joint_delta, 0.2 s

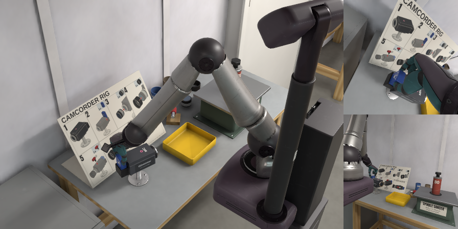R joints -30 35 5 110 105 -32 -64, 510 207 153, 1 -1 -100, 95 -30 1, 19, tips 15 23 124, 15 68 125, 6 45 63, -10 42 56, -22 42 51. Torso joints 703. Camera -327 972 1298, 47 -60 -64, -78 -62 0

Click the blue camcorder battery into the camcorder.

R500502499500498501502486t500504499i501494499m500500500r500499501l500500500
